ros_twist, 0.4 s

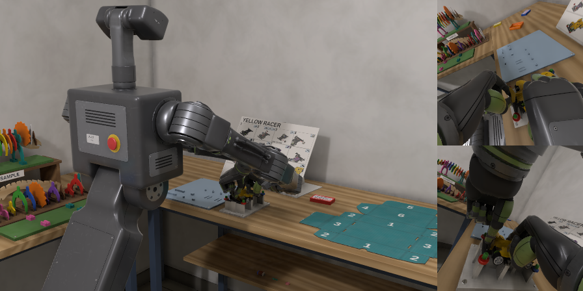R 567 -14 65, -2 68 -73, 23 71 66, 0, tips 20 44 80, 16 57 127, 6 44 75, -10 40 66, -23 39 59. L 517 -15 63, 26 2 -97, 8 -100 0, 0, tips 11 -44 121, 17 -51 123, 7 -45 63, -11 -43 56, -22 -42 51. Base. Camera -905 -1022 664, 77 59 -23, 61 -80 0

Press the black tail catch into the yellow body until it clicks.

right_twist: {linear: {x: 0.000, y: 0.001, z: 0.000}, angular: {x: 0.00, y: 0.00, z: 0.00}}
right_gripper: {position: 0.000}
right_thumb: {thumb_x: 0.002, thumb_y: -0.002, thumb_z: 0.002}
right_index: {index_x: 0.003, index_y: -0.006, index_z: -0.003}
right_middle: {middle_x: 0.000, middle_y: 0.000, middle_z: 0.000}
right_ring: {ring_x: 0.000, ring_y: 0.000, ring_z: 0.000}
right_little: {little_x: 0.000, little_y: 0.000, little_z: 0.000}
left_twist: {linear: {x: 0.000, y: 0.001, z: 0.001}, angular: {x: 0.00, y: 0.00, z: 0.00}}
left_gripper: {position: 0.000}
left_thumb: {thumb_x: 0.000, thumb_y: 0.000, thumb_z: 0.000}
left_index: {index_x: -0.001, index_y: 0.003, index_z: 0.000}
left_middle: {middle_x: 0.000, middle_y: 0.000, middle_z: 0.000}
left_ring: {ring_x: 0.000, ring_y: 0.000, ring_z: 0.000}
left_little: {little_x: 0.000, little_y: 0.000, little_z: 0.000}
cmd_vel: {linear: {x: 0.000, y: 0.000}, angular: {z: 0.000}}
